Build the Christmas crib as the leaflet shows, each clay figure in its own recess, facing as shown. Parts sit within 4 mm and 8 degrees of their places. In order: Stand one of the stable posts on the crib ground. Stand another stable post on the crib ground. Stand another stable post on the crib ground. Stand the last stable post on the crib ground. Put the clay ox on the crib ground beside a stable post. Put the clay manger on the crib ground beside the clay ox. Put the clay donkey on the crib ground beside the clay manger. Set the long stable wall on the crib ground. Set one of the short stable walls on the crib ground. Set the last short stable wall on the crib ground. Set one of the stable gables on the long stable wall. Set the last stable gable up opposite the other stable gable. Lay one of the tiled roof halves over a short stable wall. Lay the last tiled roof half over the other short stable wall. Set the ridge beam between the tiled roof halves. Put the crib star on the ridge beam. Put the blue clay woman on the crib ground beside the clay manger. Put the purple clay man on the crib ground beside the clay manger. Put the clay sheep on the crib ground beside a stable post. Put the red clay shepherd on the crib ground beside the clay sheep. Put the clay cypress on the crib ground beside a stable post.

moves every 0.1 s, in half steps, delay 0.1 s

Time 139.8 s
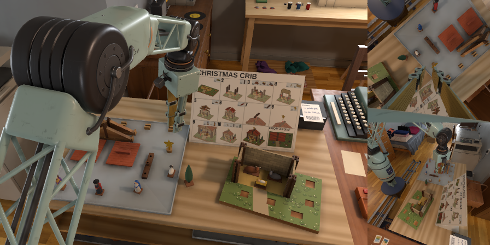C543 R480680444490599500453495588026e457556337

R396506544499536508500
R396506544499536508500
R395508542499536508500
R396506540497536510500
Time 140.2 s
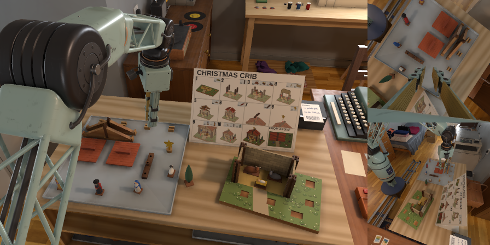C543 R459681453486599501478496597026e447559342

R396506540497536510500
R394506541497536510500
R395508538497534510500
R397512538497532510500
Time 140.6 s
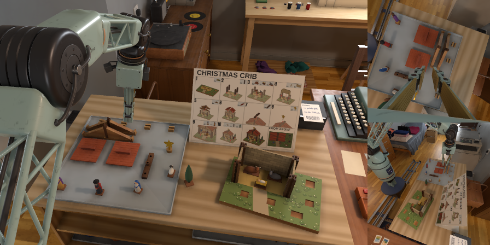C543 R437682461481598502504499600026e438563347

R408516533497522507500
R422516528501514504500
R441524520
R462528512502502503500
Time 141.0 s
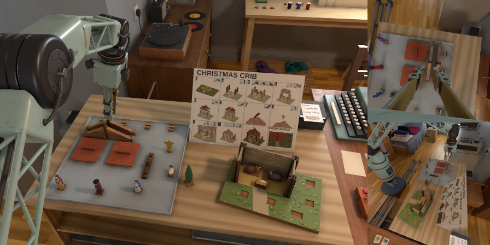C543 R421685466479598503516501599026e431567351

R479528508
R490528503
R497518500
R500508500
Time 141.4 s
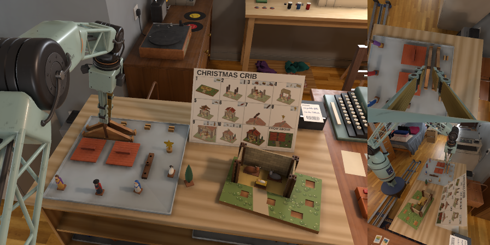C543 R417691467478598503516500599026e429570353

hold
hold
R498516501
R496532501
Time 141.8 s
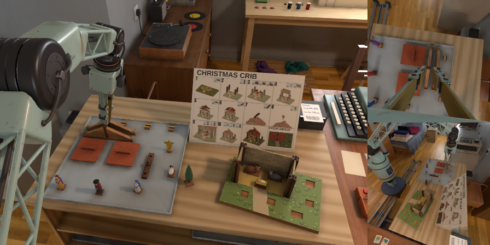C543 R417692468478598504516500599026e429570353

R491552501
R488556501
R490546503
R494530502
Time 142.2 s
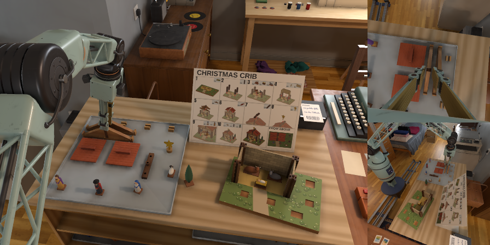C543 R415702468478598503516500599026e428573356

R497516500
R497514500
hold
hold
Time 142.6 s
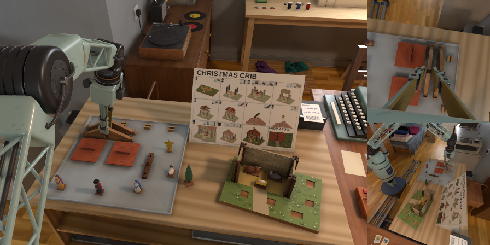C543 R414705468478598503516500599026e428575357

R500500500499500498474
hold
R498500501500500500500
hold
R500498500
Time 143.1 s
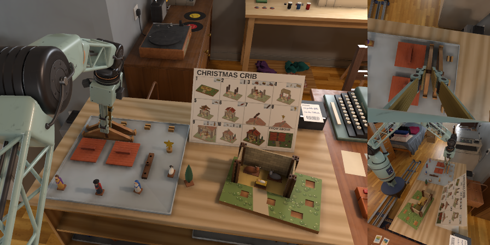C543 R414705468479598503516500599017e428575357

R500492500
R500484500
R500472500
R500466500
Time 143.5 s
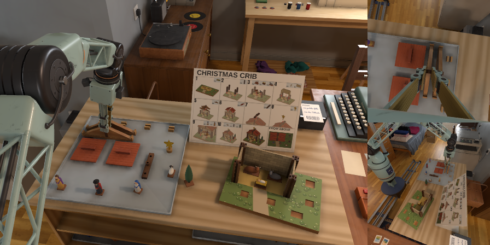C543 R414704468478598503516500599017e428575356

R500468500
R500476500
R500488500
hold
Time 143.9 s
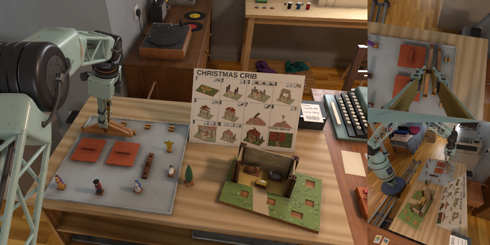C543 R414698468479598503516500599017e427572355

hold
hold
R504490499
R510480497
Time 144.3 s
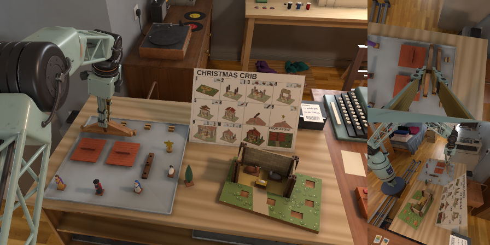C543 R414697468478598503516500599017e427572355

R526470492
R545470488500502500500
R569468480
R588466475498504501500
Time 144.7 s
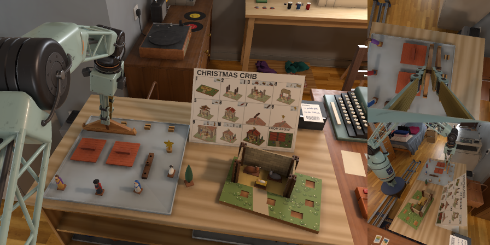C543 R419692466479598504516500599017e430569353

R600462468498504501500
R606464467499504498500
R606468467499504498500
R608470465498506497500
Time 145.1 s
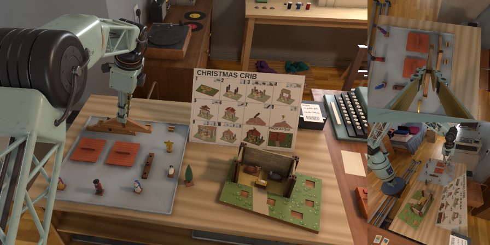C543 R439685461478597505519500598017e441563347

R608472465498506497500
R608472465499506498500
R609472464499506498500
R608476465
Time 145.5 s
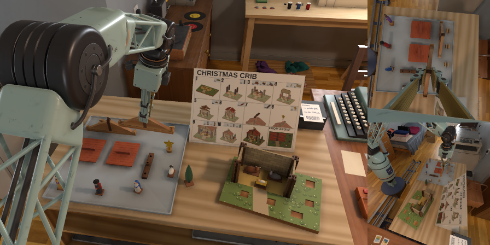C543 R461679454479598506523499597017e452558341

R608476465497504500500
R608476465499506498500
R609478464499506498500
R611478466498506497500
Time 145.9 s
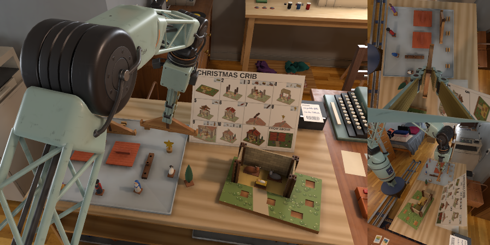C543 R486673446478597506527500596017e466556334

R611480466498506497500
R609482464499506498500
R609482464
R611484466499504498500
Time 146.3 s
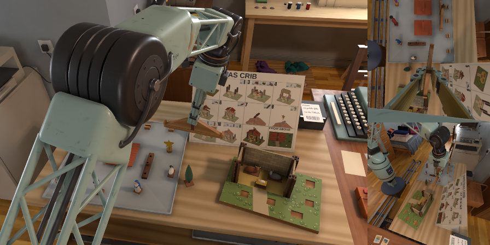C543 R509669438479598507531500595017e478557330

R611486466499506498500
R611488466499506498500
R611490466500504497500
R611492466500504497500
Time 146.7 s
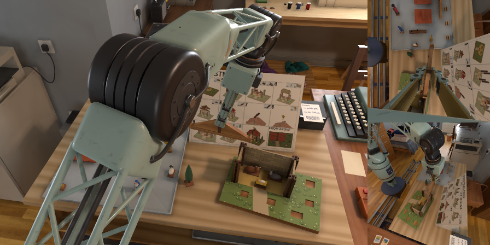C543 R532666431479598507534500594017e490561327

R611496466
R610504469
R602510472
R590512475
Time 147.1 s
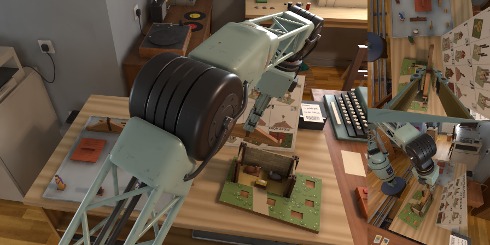C543 R552665425480598508535500594017e499567325

R569516483
R546520489
R524524495
R509524499
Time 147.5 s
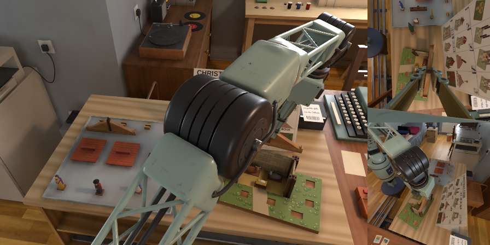C543 R567668421479598508535500594017e509575325

R500516500
hold
hold
hold
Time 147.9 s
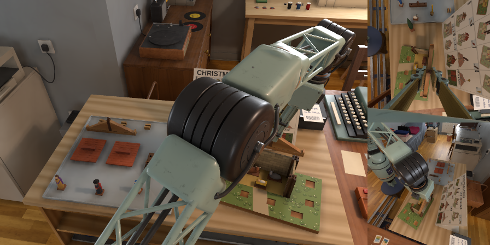C543 R568672421480598508535500594017e509575325

hold
R500504500
R500510500
R500512500
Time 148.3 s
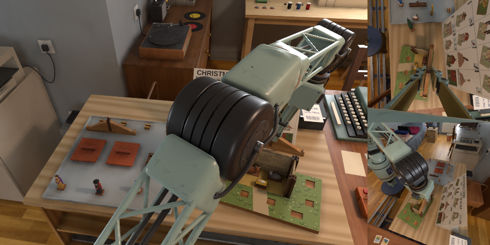C543 R568673421480598507535500594017e509576325

R500512500
R500510500
R500512500
R499512498
